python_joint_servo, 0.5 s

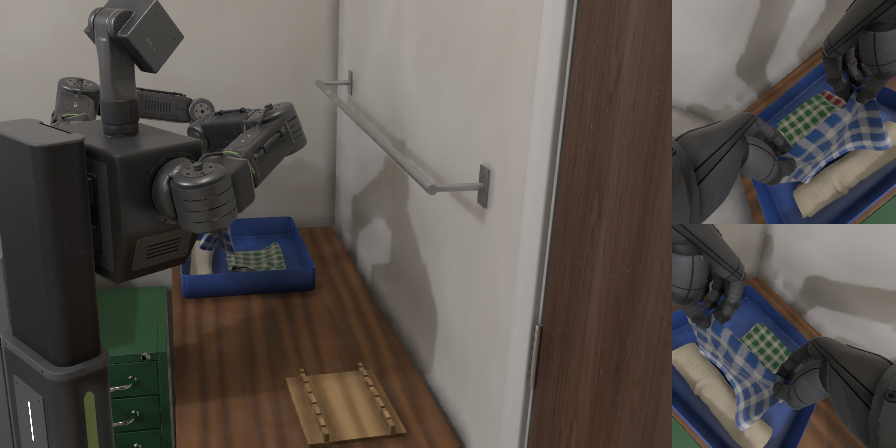R joints 102 -20 -104 71 84 -79 120, 448 224 180, -19 26 -95, 88 -39 -28, 2, tips 13 34 102, 17 48 104, 4 50 104, -10 46 102, -23 48 92. L joints 111 64 -119 91 113 -62 -15, 511 329 181, -31 5 -95, -75 60 28, 3, tips 14 -34 102, 17 -47 104, 3 -50 105, -11 -45 102, -23 -47 92. Torso joints 700. Base. Camera -683 -1242 781, 68 66 -33, 70 -71 2
right.servo_j([1.775, -0.341, -1.810, 1.237, 1.460, -1.377, 2.095])
right.gripper.move(0.002)
right.move_thumb(0.013, 0.034, 0.102)
right.move_index(0.017, 0.048, 0.104)
right.move_middle(0.004, 0.050, 0.104)
right.move_ring(-0.010, 0.046, 0.102)
right.move_little(-0.023, 0.048, 0.092)
left.servo_j([1.934, 1.113, -2.080, 1.582, 1.969, -1.078, -0.269])
left.gripper.move(0.003)
left.move_thumb(0.014, -0.034, 0.102)
left.move_index(0.017, -0.047, 0.104)
left.move_middle(0.003, -0.050, 0.105)
left.move_ring(-0.011, -0.045, 0.102)
left.move_little(-0.023, -0.047, 0.092)
torso.move(0.700)
base.move(0.000, 0.000, 0.000)

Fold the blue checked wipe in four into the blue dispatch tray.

right.servo_j([1.666, -0.342, -1.814, 1.162, 1.391, -1.365, 2.077])
right.gripper.move(0.000)
right.move_thumb(0.013, 0.035, 0.102)
right.move_index(0.017, 0.046, 0.104)
right.move_middle(0.004, 0.051, 0.104)
left.servo_j([1.832, 1.027, -2.072, 1.466, 2.004, -1.036, -0.353])
left.gripper.move(0.000)
left.move_thumb(0.014, -0.036, 0.101)
left.move_index(0.017, -0.046, 0.104)
left.move_ring(-0.011, -0.046, 0.102)
